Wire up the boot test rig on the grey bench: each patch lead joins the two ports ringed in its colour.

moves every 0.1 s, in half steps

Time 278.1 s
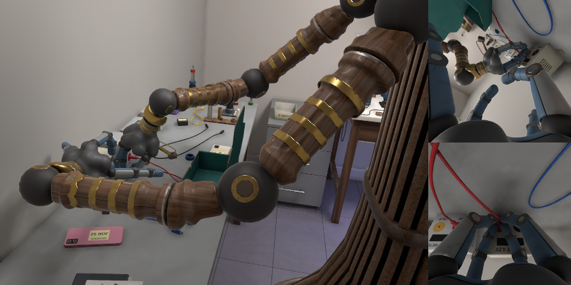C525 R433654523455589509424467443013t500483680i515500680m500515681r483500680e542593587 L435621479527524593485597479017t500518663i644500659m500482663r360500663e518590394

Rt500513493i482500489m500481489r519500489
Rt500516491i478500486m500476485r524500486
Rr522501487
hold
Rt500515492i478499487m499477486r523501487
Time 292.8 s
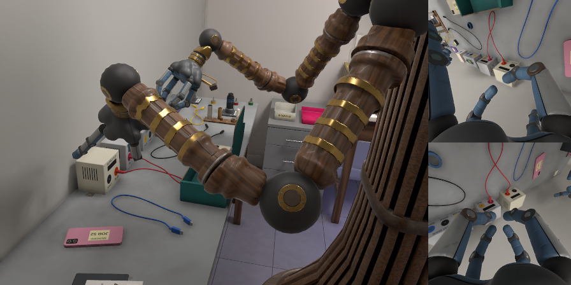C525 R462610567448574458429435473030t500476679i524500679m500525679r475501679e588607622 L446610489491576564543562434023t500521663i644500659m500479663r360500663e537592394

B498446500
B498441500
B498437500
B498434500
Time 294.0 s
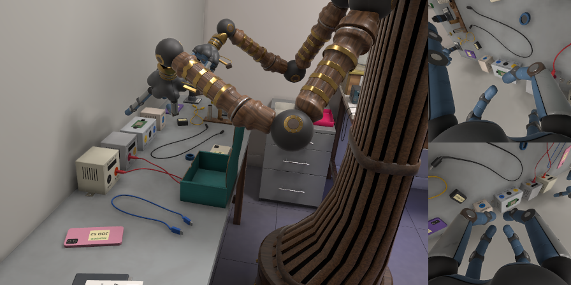C525 R480610650448574457429435473030t500476679i524500679m500525679r475501679e605607705 L463610572491576564543561434023t500521663i644500659m500479663r360500663e555592477

B498450500
B498457500
B499463500
B499470499
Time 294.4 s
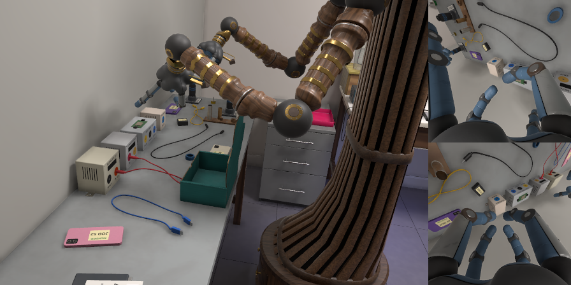C525 R484610670448574457429435473030t500476679i524500679m500525679r475501679e609607724 L468610592491576564543561433023t500521663i644500659m500479663r360500663e559592496

B499478500
B500487500
B500494500
hold
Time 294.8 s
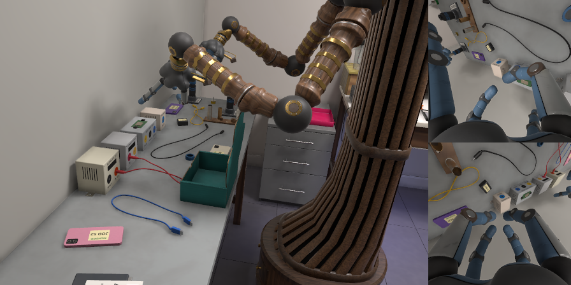C525 R485610676448574457429435473030t500476679i524500679m500525679r475501679e611607731 L469610598491576564542561433023t500521663i644500659m500479663r360500663e560592503

hold
hold
hold
hold
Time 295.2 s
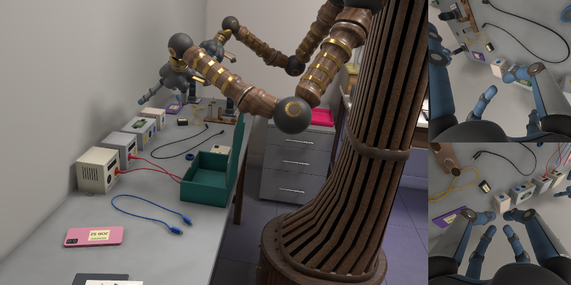C525 R485610675448574458429435473030t500476679i524500679m500525679r475501679e611607731 L469610598491576564543562434023t500521663i644500659m500479663r360500663e560592503

R522504506496500502500 L506488504498514505500t500499499m500501499
R542510508492500501500 L509478507496530510500t500496498i500500499m500506497r495500496
R552514511488500503500 L510472509496536512500t500498500i502500498m500502500r494500495
R553514513488500503500 L511472511497536514500t500498499i501500499m500504498r495500496
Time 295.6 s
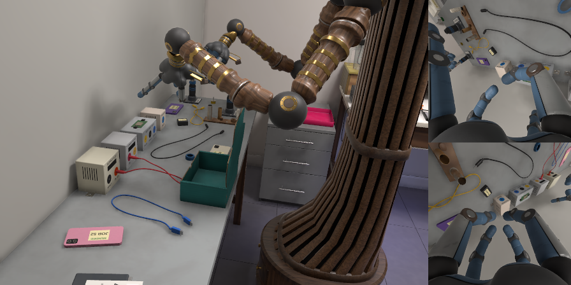C525 R493612677447571454430432477030t500476679i524500679m500525679r475501679e620613724 L470607599498577564526562426017t500519662i642500661m500482661r358500661e555587502

R553514513487500501500 L511474511497536514500t500494496i499500500m500509494r501500500
R550514510489500500500e542532424 L510476509496534512500t500499499i503500497m500501499r499500499
R538512508494498500500e525528425 L510480509497526508500t500497499i501500499m500504498r502500502
R528508504496498500500e509518438 L509488507498518505500t500503504i505500496m500495505r497500497
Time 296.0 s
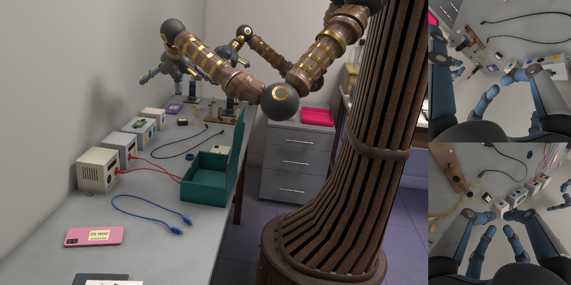C525 R502614679445566448432429483030t500476679i524500679m500525679r475501679e631620706 L472602601506579562501562421010t500516660i640500663m500486659r356500659e549581502

R524508505495500498500e504514442 L509490507498514505500t500502503i505500496
R524508505495500498500e499512435 L510490509498514505500r498500498
R526506504e490512420 L510490509498514505500i504500496r495500496
R526506504498500501500 L509490507500514504500r495500496
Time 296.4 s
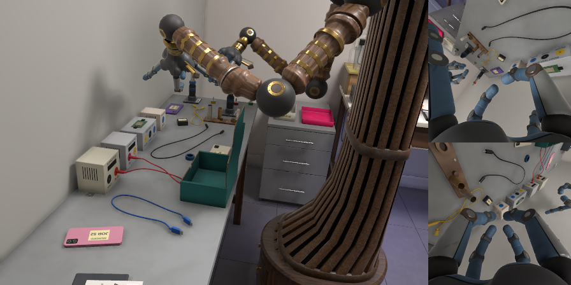C525 R507616680445564446432429485030t500476679i524500679m500525679r475501679e630624688 L474600603510580559490560421016t500518663i643500660m500483663r357500661e546579502

R523506503496500500500 L509490507500516504500i503500497
R522506502496500500500e477496425 L508490508499516507500i505500496
R526508504496498500500e482494436 L508490510499514507500
R537510506494498500500e491492441 L520486516497522508500i503500497
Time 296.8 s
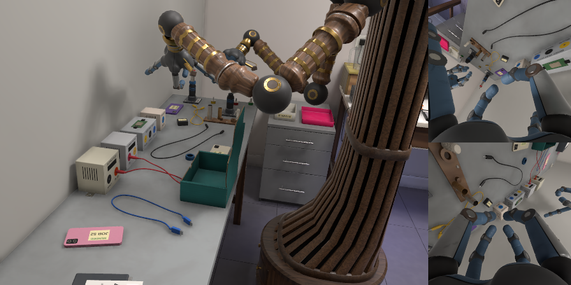C525 R511617681444561443433427488030t500476679i524500679m500525679r475501679e624623665 L476598604513581558478559422016t500518663i646500658m500482663r355500659e543577503

R555516512489500500500e497490436 L531480528496536512500
R566518514487500501500e497488434 L539478538495544515500
R569520515486500502500 L543480541494546518500
R567520515486498502500e516498476 L547484545494546518500e462468522
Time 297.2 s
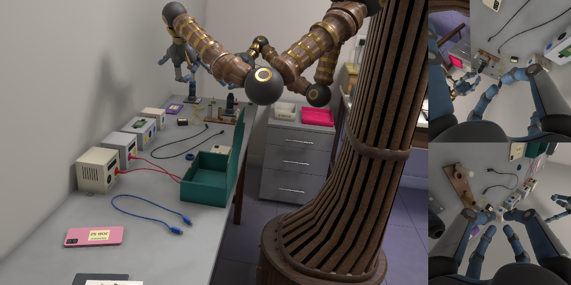C525 R524621683443554438434425495030t500476679i524500679m500525679r475501679e623620649 L483594610521584549449552432016t500518663i646500657m500482663r355500659e537571506

R567520515485498500500e542508508 L550486548494546518500e462470524
R563518517487498501500e553510519 L560488555494552518500e461472536
R556514516487498501500e547508519 L571492566494562522500e455470549
R537508511e533506517 L575502571493570525500e454470556
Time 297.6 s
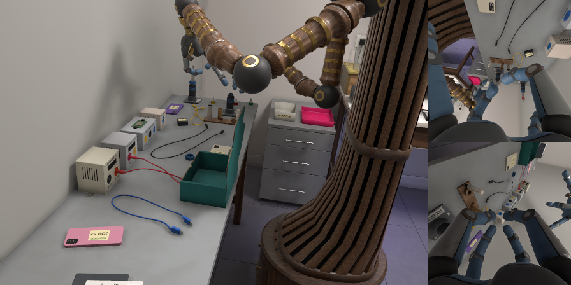C525 R537624685442546433435424503030t500476679i524500679m500525679r475501679e632621649 L496592622525590536418540458016t500518663i646500657m500482663r355500659e528565513

R516504506e514504514 L577512570493570525500e455472564
Re504504509 L573526567492566523500
R503500501498500501500 L563538558494562522500
R502498499 L554556547496558521500
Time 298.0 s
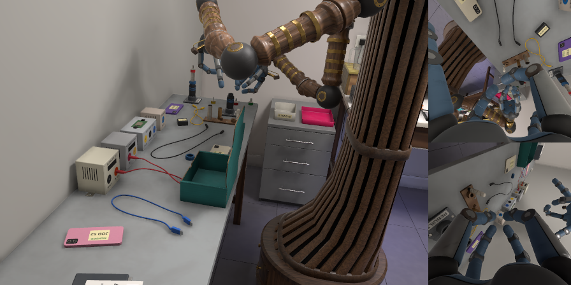C525 R539625686442545432435424504030t500476679i524500679m500525679r475501679e634621650 L511598636522596518403522505016t500518663i646500657m500482663r355500659e520560527

L542572533495552519500
L529588523496544517500
L518600516497538514500e504518520
L515606511497538514500
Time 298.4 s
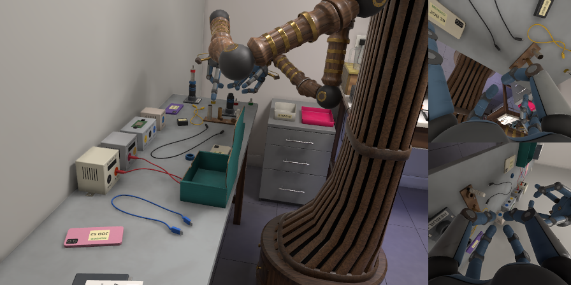C525 R539625686442545432435424504030t500476679i524500679m500525679r475501679e634621650 L518618641514599507408510539016t500518663i646500657m500482663r355500659e519563534

L514608507497538514500
L515608509497536514500
L513608510498536516500
L512594508497532514500
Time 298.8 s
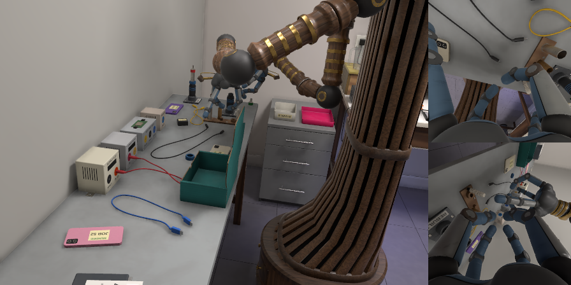C525 R539625686442545432435424504030t500476679i524500679m500525679r475501679e634621650 L520642643505600501423503564016t500518663i646500657m500482663r355500659e521568539

L511568506498522510500
L505540502500514506500
L503516501502506504500
L502504499
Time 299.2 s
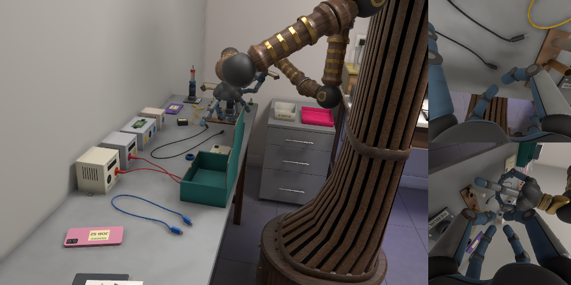C525 R539625686442545432435424504030t500476679i524500679m500525679r475501679e634621650 L521653644501600500432500573016t500518663i646500657m500482663r355500659e522570541

hold
hold
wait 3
R501500497 L501498497
hold
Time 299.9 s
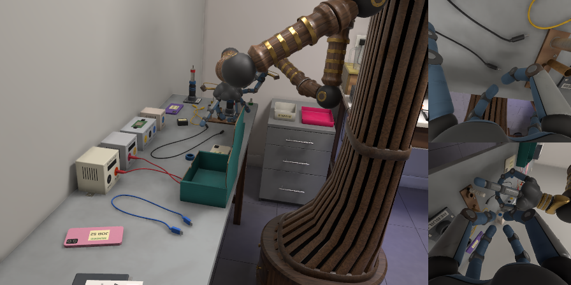C525 R539625686442545432436424504030t500476679i524500679m500525679r475501679e634621649 L521653644500600500431500573016t500518663i646500657m500482663r355500659e522571541

hold
hold
L498510501500502500500
L496524502
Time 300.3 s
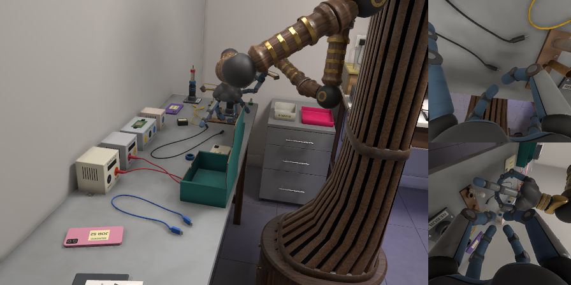C525 R539625686442545432436424504030t500476679i524500679m500525679r475501679e634621649 L520655644501600500432500573016t500518663i646500657m500482663r355500659e522571541

L496540500
L494548500501502502500
L496544500
L500532500
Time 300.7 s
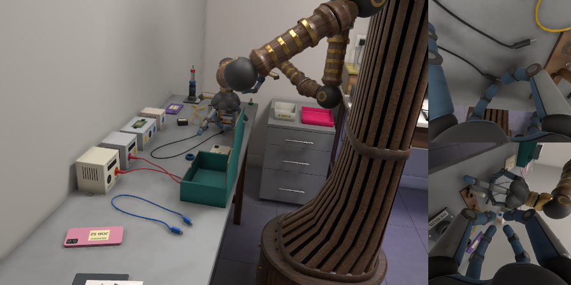C525 R539625686442545432435424504030t500476679i524500679m500525679r475501679e634621649 L519665644500600500433500574016t500518663i646500657m500482663r355500659e524574542

L502520499500500500500
L502512499
hold
hold
L502500499
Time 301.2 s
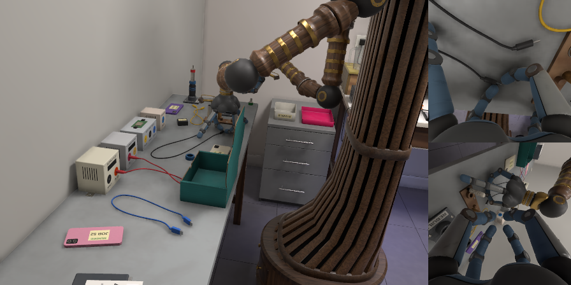C525 R539625686442545432436424504030t500476679i524500679m500525679r475501679e634621649 L519667644500600500433500574016t500518663i646500657m500482663r355500659e525575543

hold
Lt500497500m500503500
Lt500495500m500505500
Lt500495500
Lt500495500m500505500
Lt500495500m500505500
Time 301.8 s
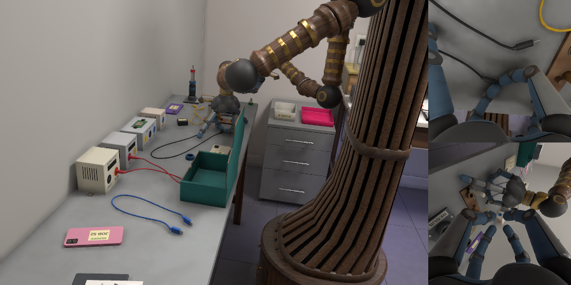C525 R539625686442545432436424504030t500476679i524500679m500525679r475501679e634621649 L519667644500600500433500574005t500512663i646500657m500487663r355500659e525575543

Lt500495500m500505500
Lt500495500m500505500
Lt500498497i499500501m500505496r499500499
Li496500503r501500501
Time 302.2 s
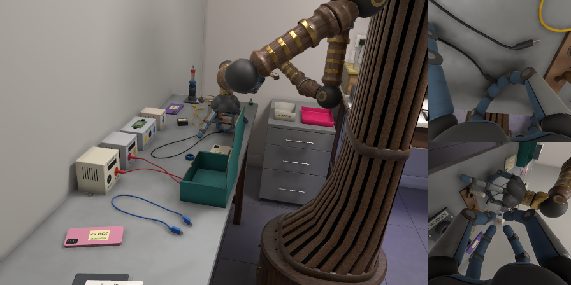C525 R539625686442545432436424504030t500476679i524500679m500525679r475501679e634621649 L519667644500600500433500574000t500508663i646500657m500491663r355500659e525575543

Lt500496497i495500505m500506496r502500501
Li495500504r502500501
hold
Li497500502r503500502
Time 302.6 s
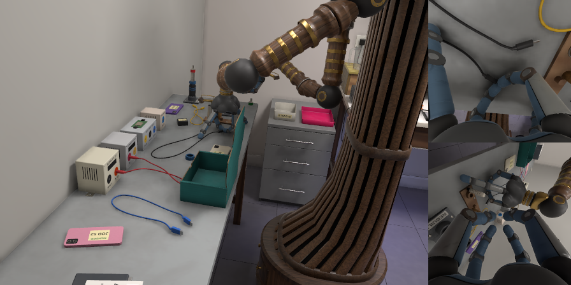C525 R539625686442545432436424504030t500476679i524500679m500525679r475501679e634621649 L519667644500600500433500574000t500508663i641500662m499492663r358500661e525575543

hold
L502498499
L502494499
L502486499
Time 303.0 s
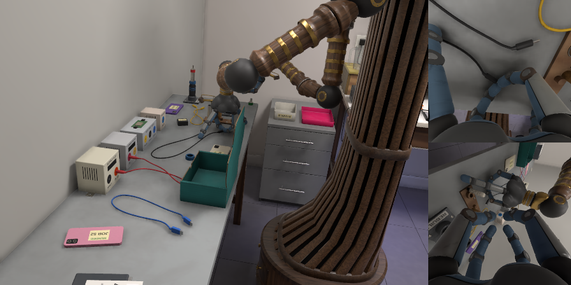C525 R539625686442545432436424504030t500476679i524500679m500525679r475501679e634621649 L519667644500600500433500574000t500507663i640500663m499492662r361500663e525575543

L502470499
L502456499
L502456499
L500466500
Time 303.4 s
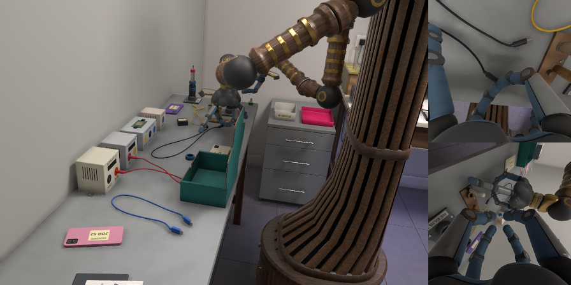C525 R539625686442545432436424504030t500476679i524500679m500525679r475501679e634621649 L519659644500600500433500574000t500507662i639500663m499492662r361500663e523572541

L502482499
L502494499
hold
hold
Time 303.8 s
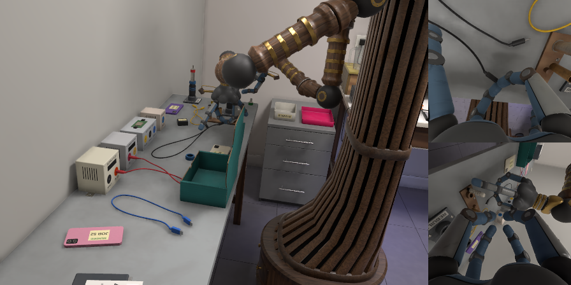C525 R539625686442545432435424504030t500476679i524500679m500525679r475501679e634621649 L519656644500600500433500574000t500507662i639500663m499492662r361500663e523571541

R490484502504498498500e506508530
R474468506508498499500e509512559 L502496499
R458452513513498499500 L502482499
R447438518516498498500 L502464499
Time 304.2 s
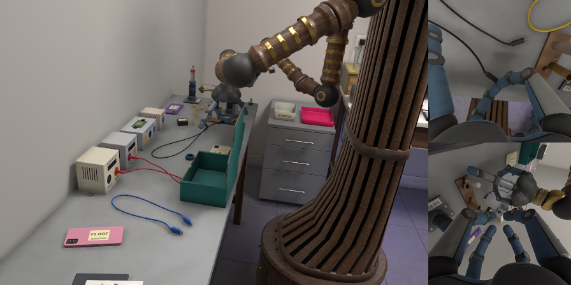C525 R532617688444551434434425497030t500476679i524500679m500525679r475500679e635623660 L519654644500600500433500574000t500507662i639500663m499492662r361500663e522571541

R441434520516498498500 L502440499
R439436519514498498500 L500422500500498500500e480464498
R435440516513496499500 L492422497499484498500
R433446515511496500500 L484428492500468494500
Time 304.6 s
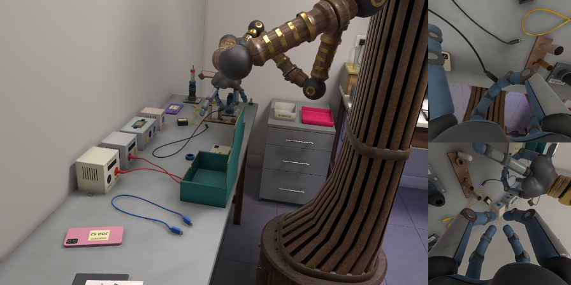C525 R517604692448560439432428487030t500476679i524500679m500525679r475500679e628624688 L518638644501600500427500568000t500507662i639500663m499492662r361500663e519564540

R426454515509496501500e454472629 L474436485499450492500
R424460514507494501500 L466444482500434489500i498500502m501506496r502500502
R422464515505494502500 L462448481500426489500t500496497m501507495
R421466513505494502500 L461448479500426489500i497500502r503500502
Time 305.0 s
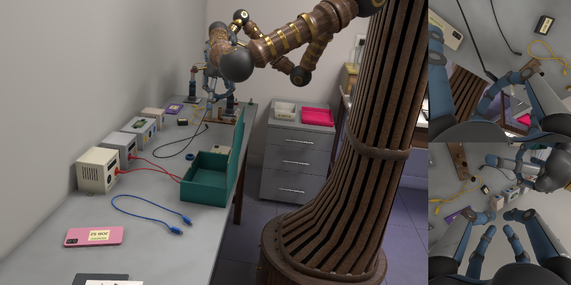C525 R500596696452563440433429479030t500476679i524500679m500525679r475500679e616616715 L510626640508600503403507524000t500507663i638500664m500493663r362500664e520565536

R435472510503496503500 L461446479500426489500t500497497m500505496r502500502
R455480506501498502500 L461446479500426489500e502498488
R478488505501500502500 L463446479500428489500t500497498i501500499r499500499e494482485
R496494502501500502500 L463446479500428489500e486462478
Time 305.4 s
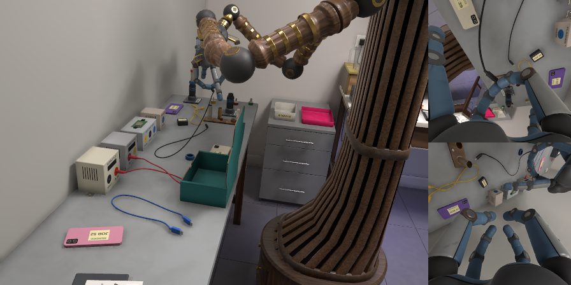C525 R491593697453564440433429477030t500476679i524500679m500525679r475500679e607609725 L501614636513599509406515468000t500507662i636500665m499493662r364500665e521564532

L464446480500426489500e492472480
L464448480500430489500e498488486
R502500499 L472458484499444492500
L480470489500460496500t500496497i500500501m500507495r501500501
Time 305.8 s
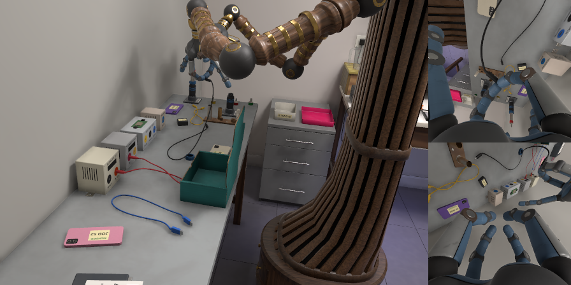C525 R491593697453564440434429477030t500476679i524500679m500525679r475500679e608609725 L494604633513598515433520428000t500507663i637500664m499492663r363500664e520560528

L491486495501480497500
Lt500497497i498500501m500505496
Lt500497498i501500499
Lr499500500
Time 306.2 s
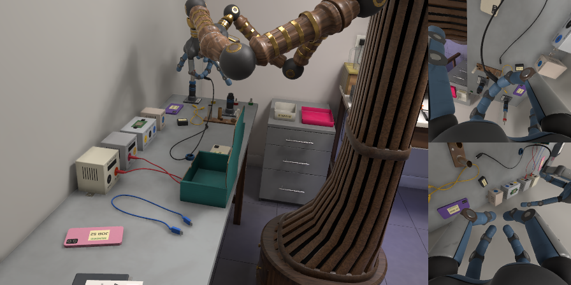C525 R491593697453564440434429477030t500476679i524500679m500525679r475500679e608609725 L493603633513598516437521425000t500507663i637500665m500493663r363500665e520561528

Li502500499r499500499
hold
B500497500
Lt500496497i501500499m500507495r501500500 B500487500
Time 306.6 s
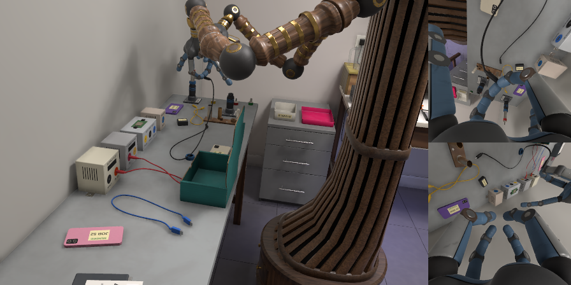C525 R491593698453564440434429477030t500476679i524500679m500525679r475500679e608609725 L493603633513598517437521425000t500507663i639500664m500492663r363500664e520561528

B499474500
L503498507498500501500m500505496r501500501 B499461500
Lt500497498i499500500r499500500 B499452500
B498447499
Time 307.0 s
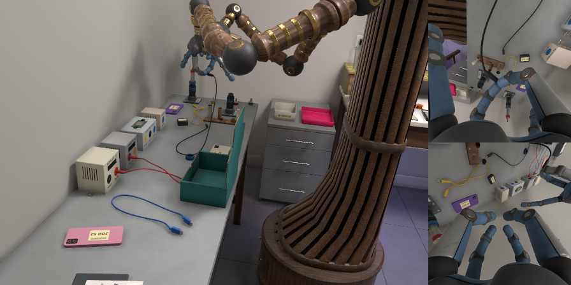C525 R495593716452564440434429477030t500476679i524500679m500525679r475500679e611609740 L497603651513598516437521425000t500507663i639500664m500492663r363500665e523561544

L503498501 B498446499
B499450500
B499458501
Lt500496497i499500501m500507495 B499470500
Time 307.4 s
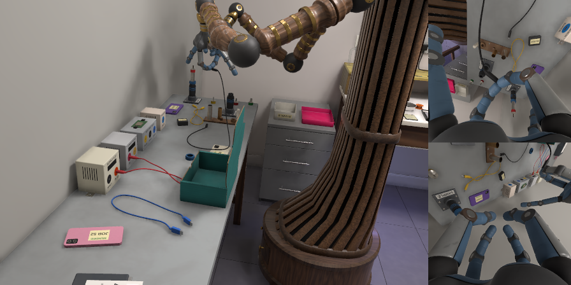C525 R500593737453564439434429477030t500476679i524500679m500525679r475500679e615609762 L501603673513598515437520425000t500507663i638500664m500492663r363500665e528561565

B499483499
Li498500502r502500501
Lt500497497i499500501m500505496r501500500
hold
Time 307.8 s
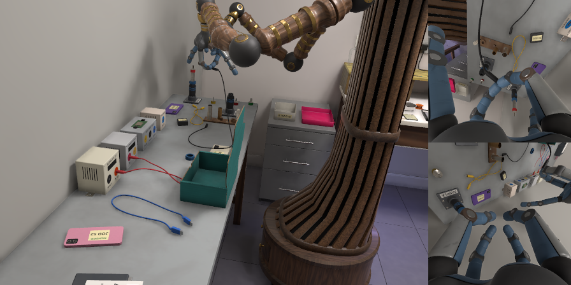C525 R500593738452564440434429477030t500476679i524500679m500525679r475500679e617609766 L502603674513598516437521425000t500507663i637500665m499493663r365500666e529561569

Li501500499r498500499
hold
hold
hold
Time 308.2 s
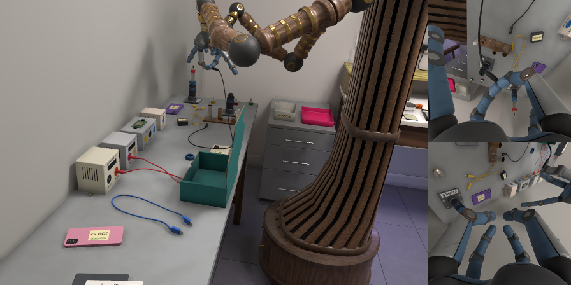C525 R500593739452564440434429477030t500476679i524500679m500525679r475500679e617609766 L502603675513598516437521425000t500507663i637500664m499493663r362500664e529561569

hold
hold
hold
R505504481480494500500 L496496502514492496500
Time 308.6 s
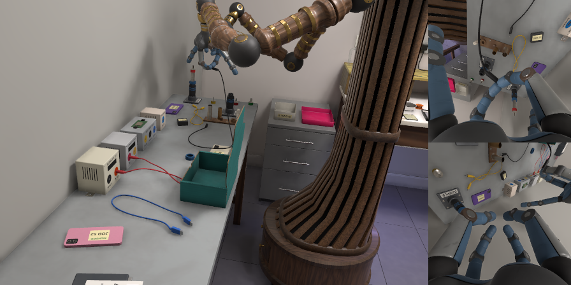C525 R500593739453563438434428478030t500476679i524500679m500525679r475501679e617609766 L502603675513598517437522425000t500507663i638500664m500493663r362500665e529561569

R508512462456488499500 L492494508529482492500
R509518444438484497500 L486490512545472488500
R513520432427482496500 L483490516557466485500
R513524427422480495500 L480490515562464483500
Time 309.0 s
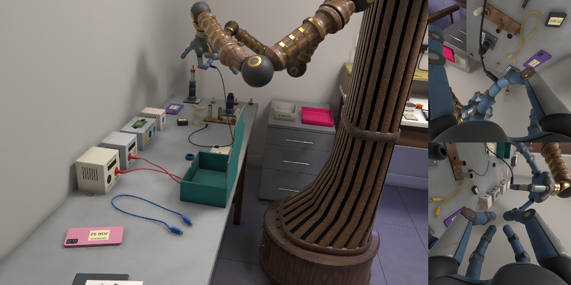C525 R503596725464526411433426506030t500476679i524500679m500525679r475500679e620614757 L498601679515583553458554427000t500507663i638500664m500493663r363500665e540576563

R512524430425480497500 L481490517562462483500e597598479
R505516433441486499500 L482490518560464484500e598590490
R498506432461492499500 L484492520557466485500e601592514
R495500435478494498500 L486494519557466485500e604586520
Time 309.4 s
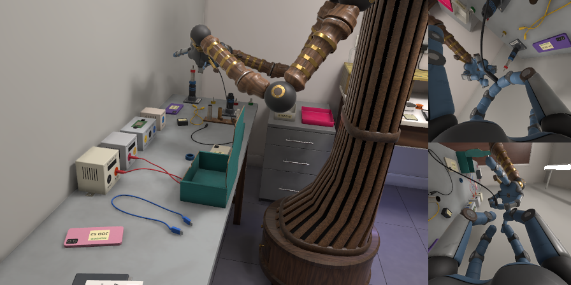C525 R503597710473489404431433527030t500476679i524500679m500525679r475500679e621618746 L493598685505551586484585451000t500507663i638500664m500493663r363500665e562597561

R492496445 L486492523561464485500e600568506
R494494464498500501500 L485492521555466486500t500496497i499500501m500506496e591558516
L491496515543474489500t500495497m500507495r501500501
R502500499 L496498510527484493500t500495496i498500502m500508494r502500501
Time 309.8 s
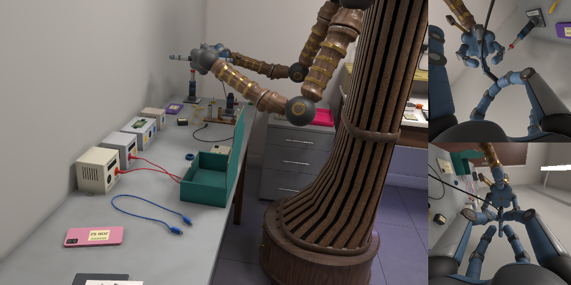C525 R501597703474487404430434528030t500476679i524500679m500525679r475500679e620618744 L490595689488517598501599483000t500507663i637500665m500493663r363500665e582610566

L499498507512492497500
L501498502t500496496i498500501m500506495r502500501
R502498499 Lt500497497i499500500m500505496r499500500
L504500498502500499500i501500499r498500499
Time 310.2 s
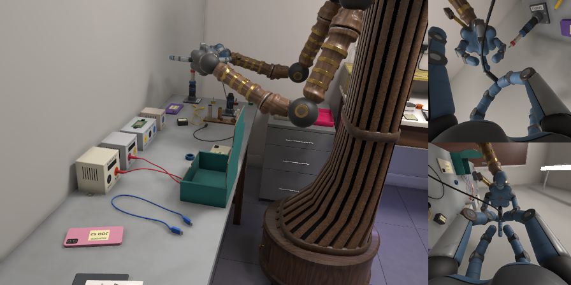C525 R501597703474487404430434528030t500476679i524500679m500525679r475500679e620618744 L489595690486514598502599486000t500507663i635500666m500493663r363500665e586613569

hold
Lt500496497i503500498r496500497
Li501500500m500506496r495500496
L503498501t500495497m500507495
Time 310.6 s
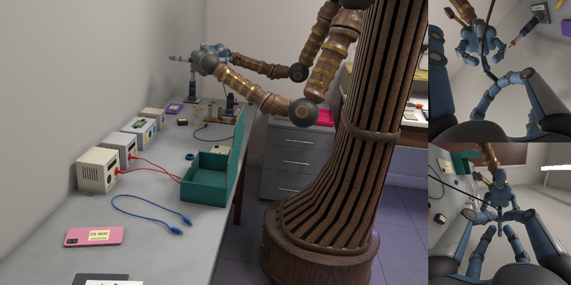C525 R501597704473487404430434528030t500476679i524500679m500525679r475500679e620618744 L490595690486513598502599487000t500507663i638500664m500493663r362500665e587613569

R503498501 Lt500495496i498500501m500508494
L503498501i501500499r498500499
R503498501 Lt500497497m500505496
Li501500499r498500498
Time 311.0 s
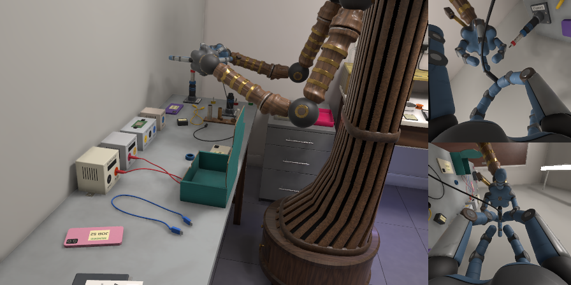C525 R501597704473487404430434528030t500476679i524500679m500525679r475500679e620618744 L490595690486513598502599487000t500507663i638500664m500493663r361500664e586613570

Lr500500499
R501498497 Lt500496497r502500501
R496496484 Lm500506496r503500502
R487494469 Li499500501m500507495r502500502
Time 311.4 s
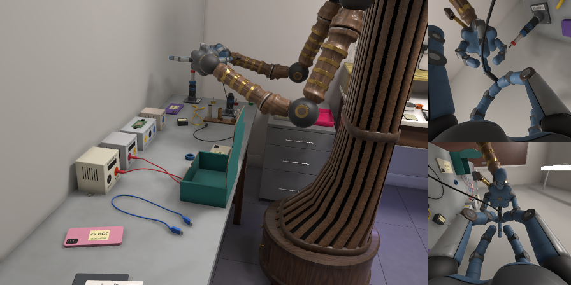C525 R500596702474487404430434528030t500476679i524500679m500525679r475500679e620618744 L490595690486513598502599487000t500507663i637500665m500493663r363500664e586613569

R485492459 Lt500495496m500508494r502500502
R489492457
R492494466 Lt500496497i498500501m500505496r502500501
R497494477 Li500500499r500500499
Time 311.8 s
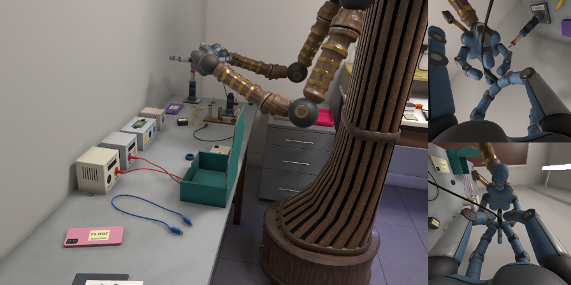C525 R497595694474487404430434528030t500476679i524500679m500525679r475500679e618618743 L490595690486513598502599487000t500507663i635500666m500493663r365500666e586613569

R501496491
hold
hold
R502498499501498502500
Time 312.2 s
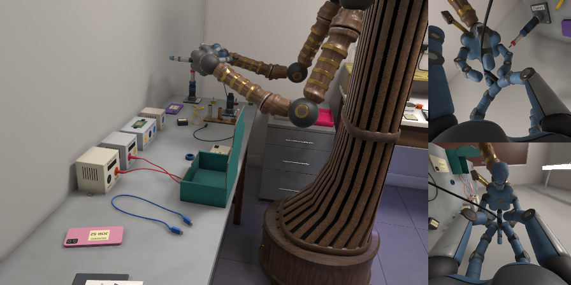C525 R497595693474487404431434528029t500476679i524500679m500524679r476500679e618618742 L490595690486513598502599487000t500507663i636500665m500493663r364500665e586613569

Rt500504500i497500500m500496500r503500500
R504498498500500500500t500505500i495500500m500495500r504500500
Rt500505500m500495500r504500500
R502498499t500505500i495500500m500494500r504500500
